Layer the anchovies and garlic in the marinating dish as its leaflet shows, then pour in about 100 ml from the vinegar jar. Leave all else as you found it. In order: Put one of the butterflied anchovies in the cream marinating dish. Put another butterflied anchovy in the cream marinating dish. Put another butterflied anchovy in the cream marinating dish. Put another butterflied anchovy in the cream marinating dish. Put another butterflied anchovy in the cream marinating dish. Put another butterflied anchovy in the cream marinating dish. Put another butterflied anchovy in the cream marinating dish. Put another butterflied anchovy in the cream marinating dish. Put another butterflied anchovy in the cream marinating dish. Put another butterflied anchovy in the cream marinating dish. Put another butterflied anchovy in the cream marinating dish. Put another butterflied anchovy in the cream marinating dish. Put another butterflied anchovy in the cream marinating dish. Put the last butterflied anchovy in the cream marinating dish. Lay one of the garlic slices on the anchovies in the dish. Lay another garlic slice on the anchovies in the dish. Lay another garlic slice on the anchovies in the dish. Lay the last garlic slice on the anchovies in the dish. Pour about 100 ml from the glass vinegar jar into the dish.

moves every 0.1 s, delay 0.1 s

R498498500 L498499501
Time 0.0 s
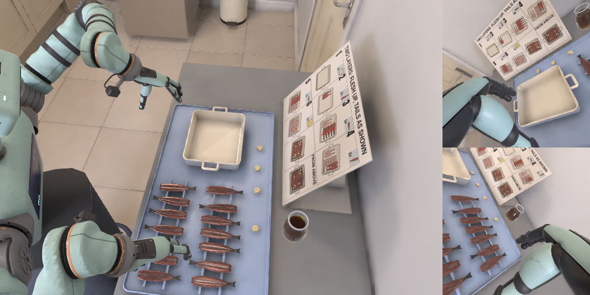C554 R463657299500600500595500530081t513490603i518589604m503590605e414643230 L453650399500600500405500470080t513510603i518411604m503410605e401625458

B500503498
L499498500 B501509493
B503518487
L498499504 B504528481
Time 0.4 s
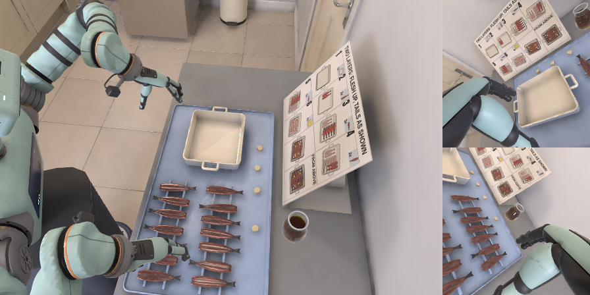C554 R462657299500600500596500529081t513490603i518589604m503590605e413643231 L454649399500600501404500472080t513510603i518411604m503410605e402625460

B505537475
B507544469
B508551464
R500499500 B509557460
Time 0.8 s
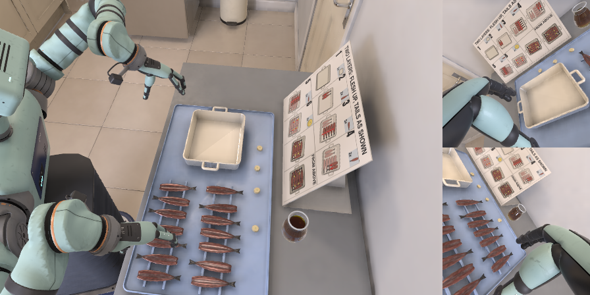C554 R455657308500600500598500520081t513490603i518589604m503590605e402642241 L455650408500600500402500480080t513510603i518411604m503410605e408625471

B510561457
B511564455
B511566454
B511567454
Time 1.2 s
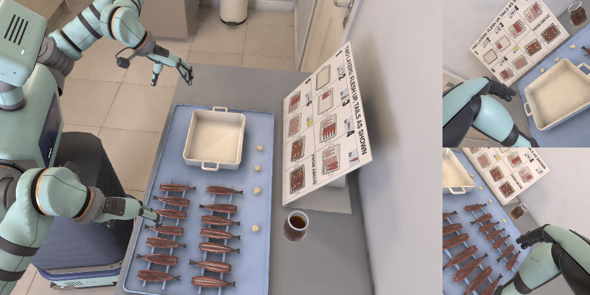C554 R446657320500600500600500507081t513490603i518589604m503590605e385643261 L459650420500600500400500493080t513510603i518411604m503410605e421625487

B511565455
B511563456
B510560458
B509555461
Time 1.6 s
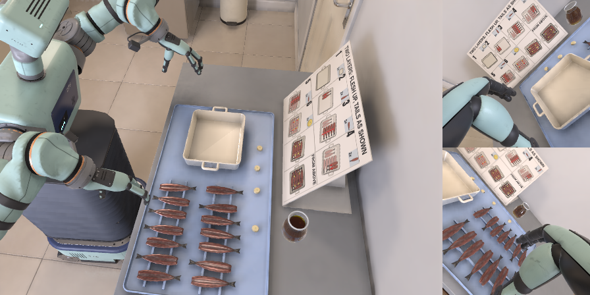C554 R439657335500600500600500493081t513490603i518589604m503590605e369643285 L466650432500600500400500507080t513510603i518411604m503410605e437625504

B508549466
R498499499 B506542471
B505534476
B504525482
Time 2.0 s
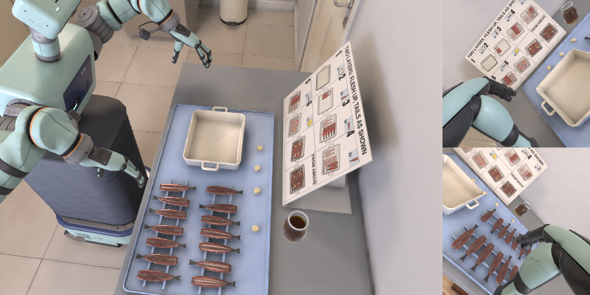C554 R435657347500600499599500483081t513490603i518589604m503590605e360643305 L471650440500600500401500517080t513510603i518411604m503410605e450625515

B502516489
hold
hold
hold
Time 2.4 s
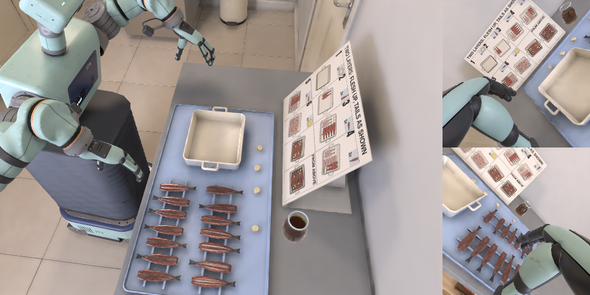C554 R434657350500600500598500480081t513490603i518589604m503590605e357643312 L473650442500600500402500520080t513510603i518411604m503410605e455625519

hold
hold
hold
hold
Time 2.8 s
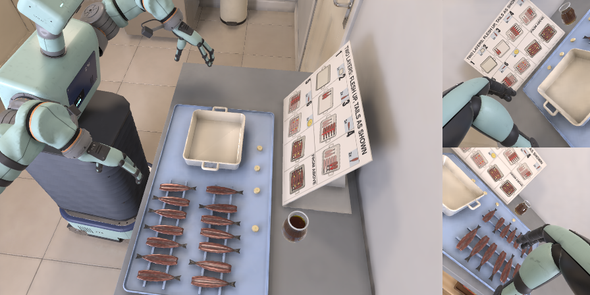C554 R434657349500600500598500480081t513490603i518589604m503590605e357643312 L473650442500600500402500520080t513510603i518411604m503410605e455625519

hold
hold
hold
Ri498500500m500490501
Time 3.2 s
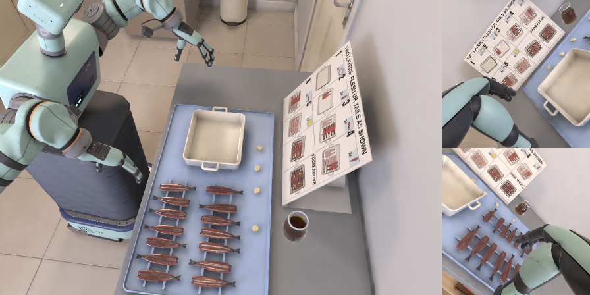C554 R433657349500600500598500480081t513490603i518589604m503590605e357643312 L472650441500600500402500520080t513510603i518411604m503410605e455625519

Ri497500500m500463490
Ri496500500m501451469
Ri497500500m502463462
Rm501484471
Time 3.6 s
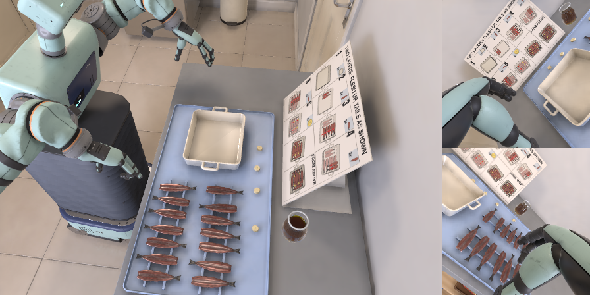C554 R433657349500600500598500480065t513490603i514589604m504545586e357643312 L473650442500600500402500520080t513510603i518411604m503410605e455625519

hold
Rm500498494
Rm500499496
R499498501
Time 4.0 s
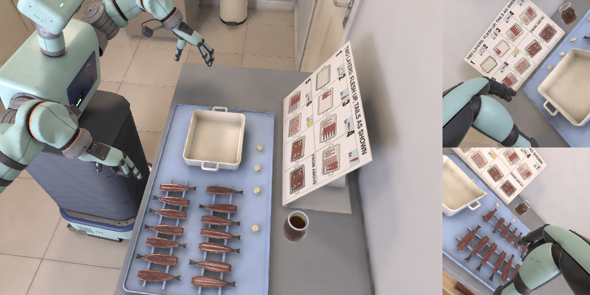C554 R433657349500600500598500480061t513489603i513589604m505537565e357643312 L473650441500600500402500520080t513510603i518411604m503410605e455625519

R501497501500500499500
R505496501501499496500
R510495501502499493500
R515493500503498490500
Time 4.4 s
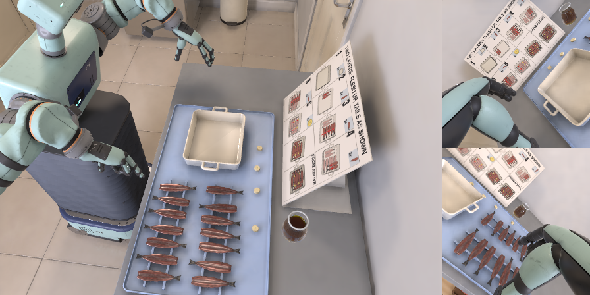C554 R437656349505600502598495481061t513489603i513589604m505536563e357644312 L472650442500600500402500520080t513510603i518411604m503410605e455625519

R519489500504497487500e505512497
R524486500504496484500e508514497
R528483500503495481500
R532479501502493477500
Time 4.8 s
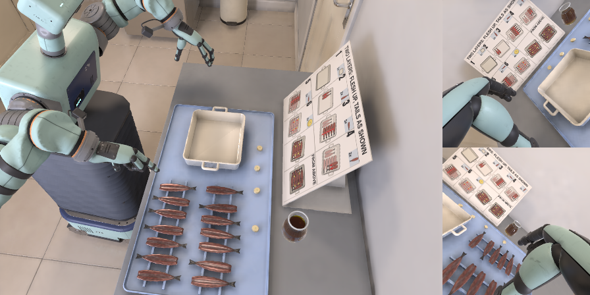C554 R446652349524597508596478486061t513489603i513589604m505536563e359648311 L472650441500600500402500520080t513510603i518411604m503410605e455625519

R534474503500492473500
R535469506498490470500
R535465509496489468500
R534461515493487465500e528522501
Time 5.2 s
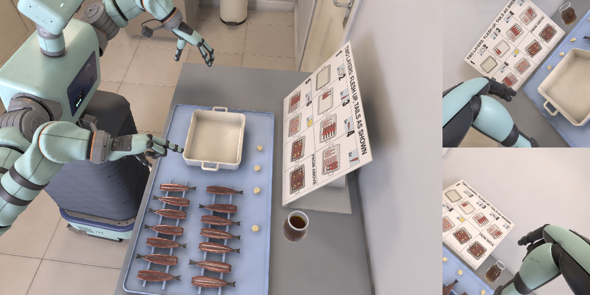C554 R463639351558580513581441498061t513489603i513589604m505536563e365655310 L472650441500600500402500520080t513510603i518411604m503410605e455625519

R530457523489486462500e529520502
R524456532485485460500e535519505
R518460539480484460500e537514507
R513470542474486462500e531501507
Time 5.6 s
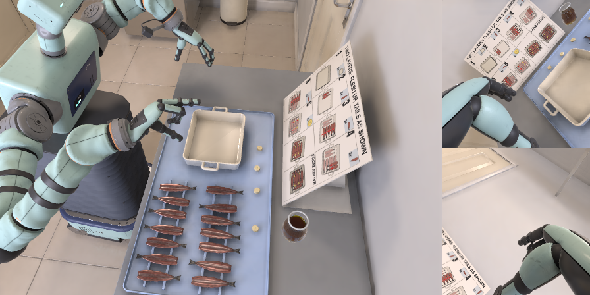C554 R477620362590541518535410526061t513489603i513589604m505536563e377661311 L473650441500600500402500520080t513510603i518411604m503410605e455625519

R511485537467489466500
R508500528462491469500
R502510523458491468500
R494517532453487464500
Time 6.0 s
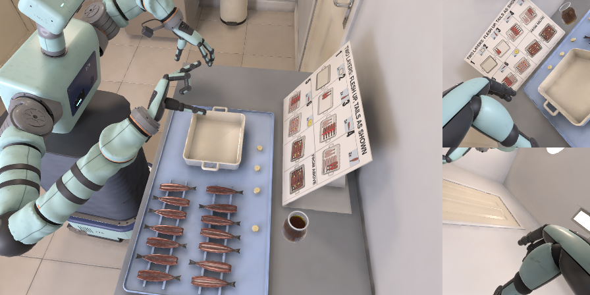C554 R482615376597502523485432571061t513489603i513589604m505536563e385656313 L473650442500600500402500520080t513510603i518411604m503410605e455624519

R486523550451481460500e520480508
R480531562451476460500e529482512
R476541562451473461500e531480515
R474550551451470464500e530478517
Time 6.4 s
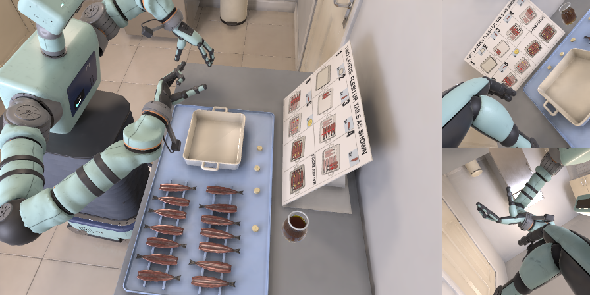C554 R475626399577475559443516581061t513489603i513589604m505536563e392647316 L473650441500600500402500520080t513510603i518411604m503410605e455625519

R474555536451468468500e528475519
R477557520451468472500e525473520
R483554503452468476500e522472522
R489548487452470481500e518469523
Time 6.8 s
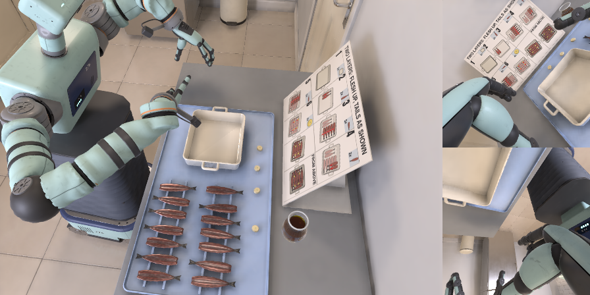C554 R462656413525513596448585502061t513489603i513589604m505536563e405634325 L473650442500600500402500520080t513510603i518411604m503410605e455624519

R494539475453474486500e514467524
R498527466455477490500e512470524
R501515460458481493500e508471523
R503504458460485495500e505471523
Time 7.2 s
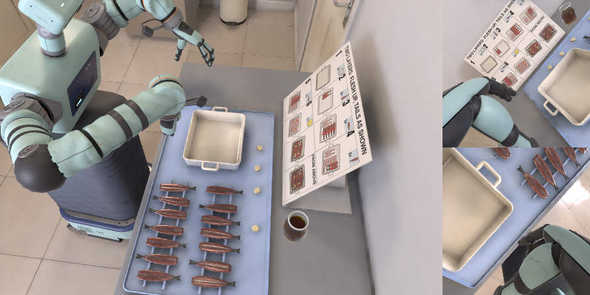C554 R460670400502564577472574439061t513489603i513589604m505536563e408624332 L473650442500600500402500520080t513510603i518411604m503410605e455624519

R504494459463489496500e503474522
R503487462467493497500e501477520
R502483466471495498500e499479518
R501480471474497498500e499481517
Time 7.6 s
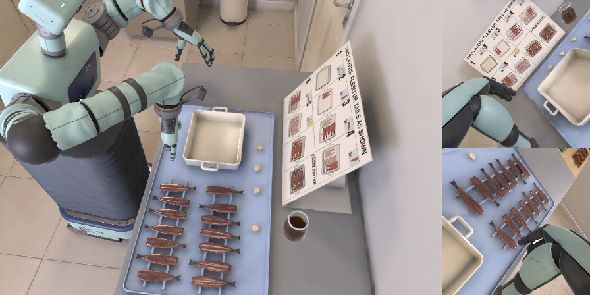C554 R462668378497595530488530405061t513489603i513589604m505536563e407610342 L473650442500600500402500520080t513510603i518411604m503410605e455624519

R501481476479499498500e499485514
R500482481483500498500e500489512
R499485486487500499500e500492510
R499490491491501499500e501495508
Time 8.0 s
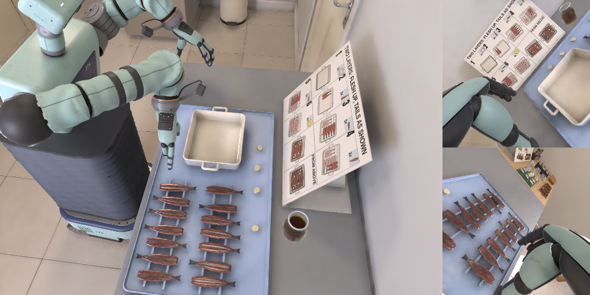C554 R463661369499600506489506401061t513489603i513589604m505536563e406605346 L472650442500600500402500520080t513510603i518411604m503410605e455624519

R499494496495501500500e502497505
R499496499498500500500
hold
hold
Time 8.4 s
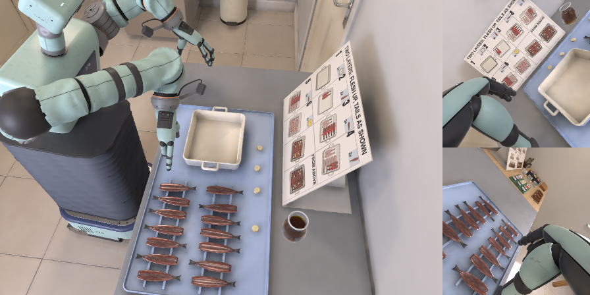C554 R463659366500600500489500401061t513489603i513589604m505536563e405603347 L473650442500600500402500520080t513510603i518411604m503410605e455624519

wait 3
R498498501
R497497501
hold
hold
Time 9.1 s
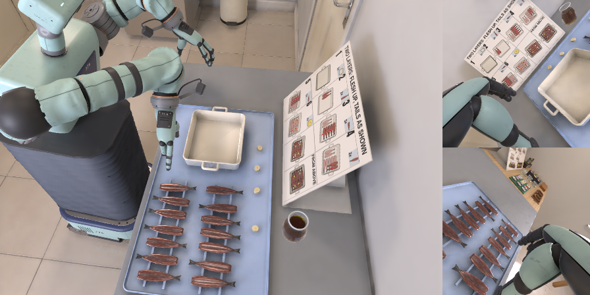C554 R463659367500600500489500401061t513489603i513589604m505536563e405603347 L473650442500600500402500520080t513510603i518411604m503410605e455624519

hold
R502501500t500505501i500495501 L499499506
R506503500t500511501i500489501 L499499514
R510506499t500512501i500488501 L499498524
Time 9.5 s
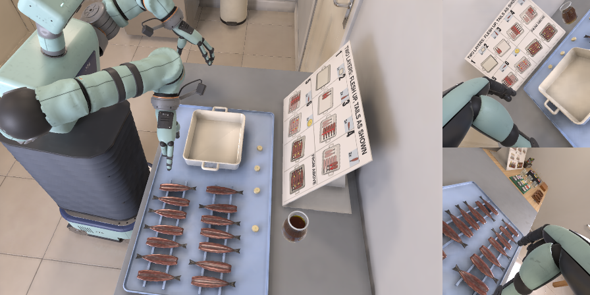C554 R464659366500600500489500401056t513492604i513585605m505536563e406603348 L473650443500600500402500520080t513510603i518411604m503410605e455625520

R514509498t500512500i500487500 L499498534
R518512498t500512500i500487500 L499499542
R520514498t500512500i500488500 L499498546e483512542
R520514497t500512500i500490500 L499498548e480514541
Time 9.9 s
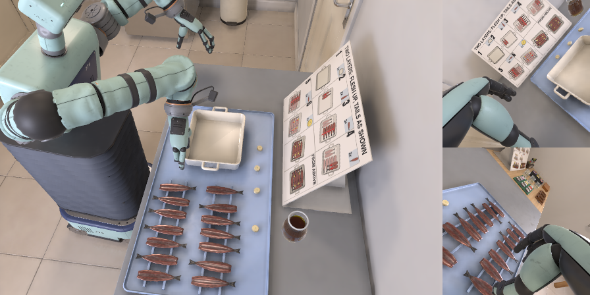C554 R472665366499600500489500401029t513510605i513567605m505536563e413608350 L472650462500600499402500520080t513510603i518411604m503410605e448628538

R521514497t500509500i500495500 L499499548
R521513497t500501500i500496500 L499498548
R520513496t500502500i499498500 L499498548
R520514496i500496499m500500499 L498499547
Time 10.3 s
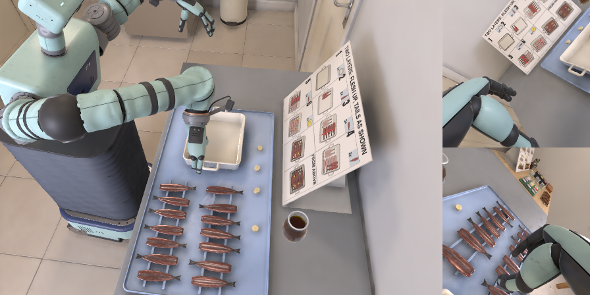C554 R481671364499600500488500401020t513516605i513561605m505536562e418612353 L472650481500600500402500520080t513510603i518411604m503410605e438632552

R520515496i500499500m501500500 L498498546
R517517497t500503500i500498500 L499498542
R515519497t500503499i500497500m500500498 L499498536
R511521497t500501500i500501500m500501500 L499498526
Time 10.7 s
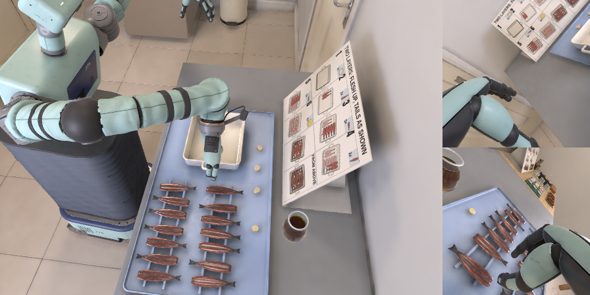C554 R490679363499600500488500401017t513519605i513559605m506536562e425618356 L472650500500600500402500520080t513510603i518411604m503410605e418632566

R508523498t500499500m500500501 L499498516
R505523498 L499498507
R502520499
R499514499
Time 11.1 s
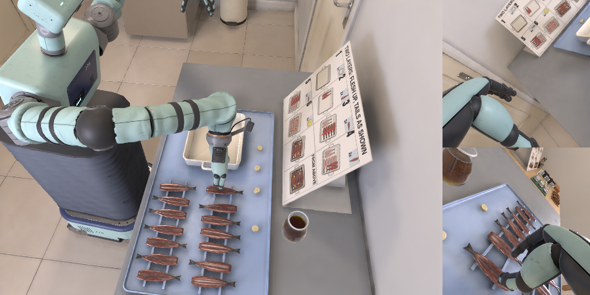C554 R493691363499600500489500401017t513519604i513560605m506536563e429627357 L472650506500600500402500520080t513510603i518411604m503410605e407630569

R498508499
R498503499
hold
hold
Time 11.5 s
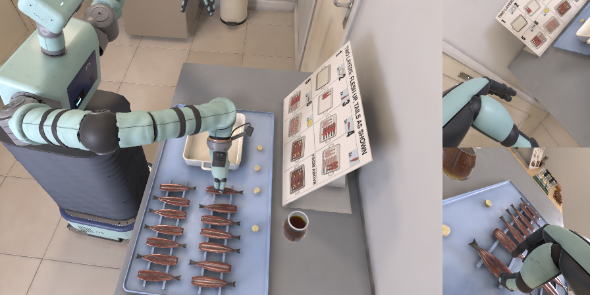C554 R493693363500600500489500401017t513518604i513560605m506536563e430628357 L472650506500600500402500520080t513510603i518411604m503410605e408630569

hold
hold
L498498499
R499499498 L497497499
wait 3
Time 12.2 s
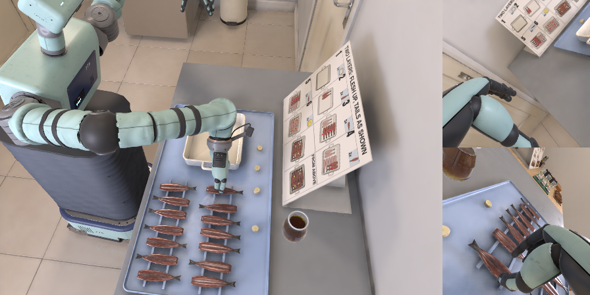C554 R493693362500600500489500401017t513518604i513560605m506536563e430628357 L472649506500600500402500520080t513510603i518411604m503410605e408630569

R498501499
R498504499
R498509500
R498512500
R498510499
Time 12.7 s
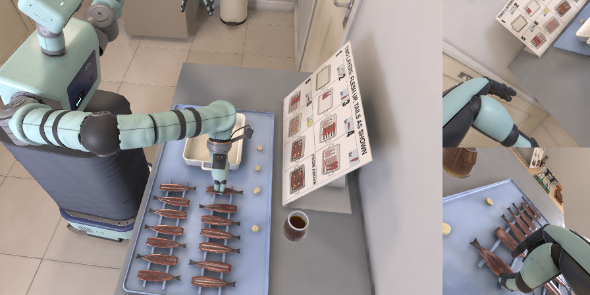C554 R493697362500600500489500401017t513518604i513560605m506536563e430630356 L472649506500600500402500520080t513510603i518411604m503410605e408630569

R498506499
hold
hold
hold
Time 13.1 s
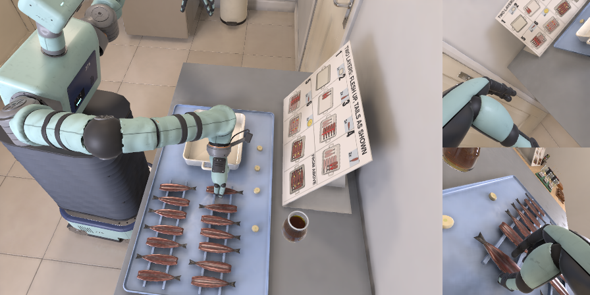C554 R493699362500600500489500401017t513518604i513560605m506536563e431631356 L472649506500600500402500520080t513510603i518411604m503410605e408630569

R499499499
R499500499
hold
R499500500
R499501500
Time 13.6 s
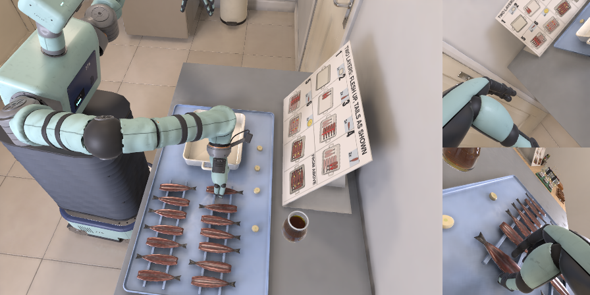C554 R493700362500600500489500401017t513518604i513560605m506536563e431632356 L472649506500600500402500520080t513510603i518411604m503410605e408630569

R498501499
R498500499
R499500499
R499500499
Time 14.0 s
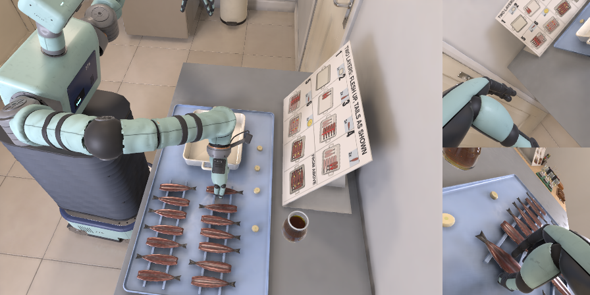C554 R493701362500600500489500401017t513518604i513560605m506536563e431632356 L472649506500600500402500520080t513510603i518411604m503410605e408630569

R498500500
R498500500
R499501499
hold
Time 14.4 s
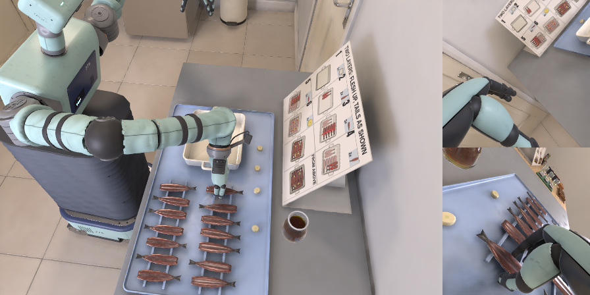C554 R493701362500600500489500401017t513518604i513560605m506536563e431633356 L472649506500600500402500520080t513510603i518411604m503410605e408630569

R499500499
R498500500
R498501500
Ri499500500
R499499499
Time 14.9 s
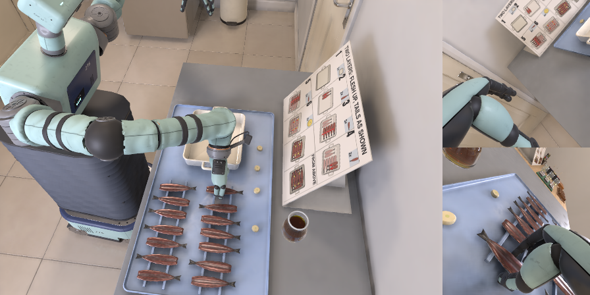C554 R493702362500600500489500401017t513518604i513560605m506536563e431633356 L471649506500600500402500520080t513510603i518411604m503410605e408630569

R499499499500500500500
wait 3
Rt499500500
hold
R499498500
R499497500500501500500i500499501
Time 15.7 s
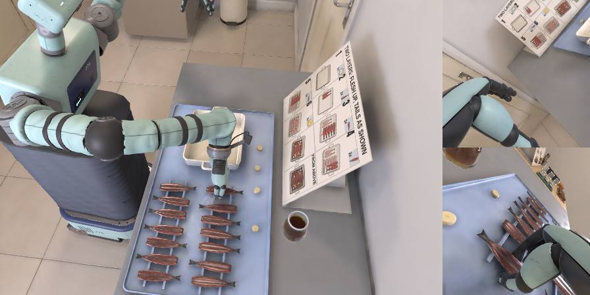C554 R493702362500600500489500401017t512518604i512560605m506536563e431633356 L472649506500600500402500520080t513510603i518411604m503410605e408630569

R499497499
Rt501500500i500499500
Ri500500499
hold
Rt500503500i500496500
Rt500502500i500498500
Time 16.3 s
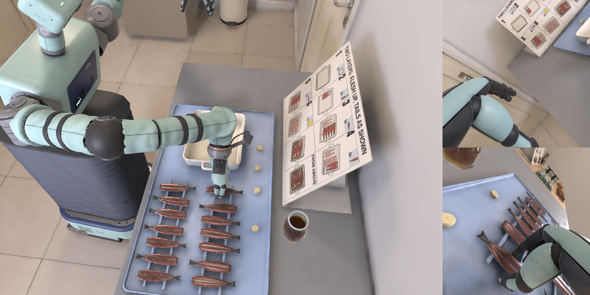C554 R493701362500600500488500401017t513518604i512560605m506536563e431633356 L472649506500600500402500520080t513510603i518411604m503410605e408630569

Rt500503500i501497500m500500498
Rt500503500i500498500m500501500
Ri500496499m500500499
Rm500500498
R498497500t500503499i501496499
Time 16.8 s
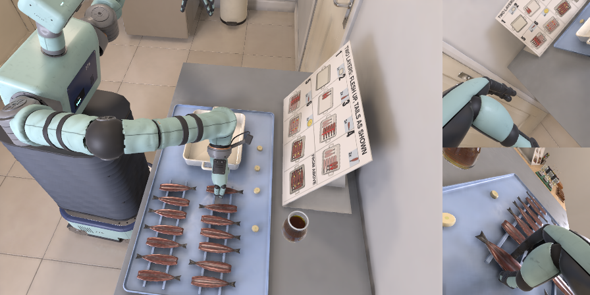C554 R493701362500600500488500401013t513521605i513557605m506537562e431633357 L472649506500600500402500520080t513510603i518411604m503410605e408630569

R498492500m500500498
R499485500t500504499i500497500m500500498
R499473503
R497466509502500499500
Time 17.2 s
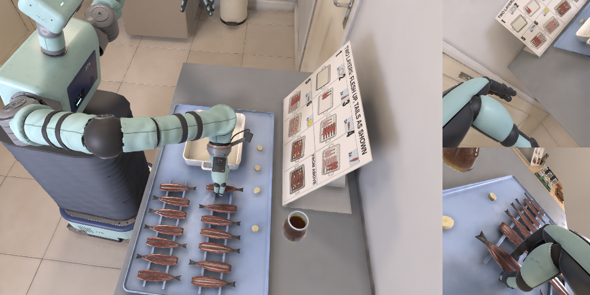C554 R493698363500600500488500401012t513522604i513556605m506536559e431631357 L472649506500600500402500520080t513510603i518411604m503410605e408630569

R495472524505500499500
R495483538508500499500
R495493546509500499500
R495498549509500499500
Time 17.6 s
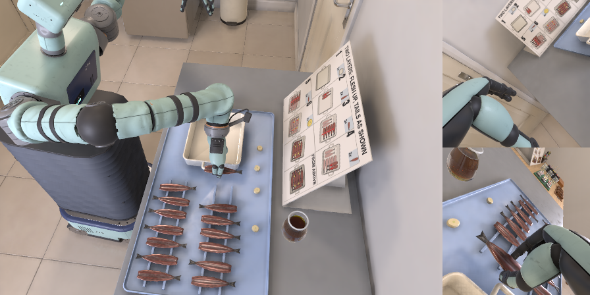C554 R492687373502600507488507401012t513522604i512556605m506536558e429624360 L471649506500600500402500520080t513510603i518411604m503410605e408630569

R494499549510500499500
R493499548510500499500
R493499548510500499500
R494499548510500499500
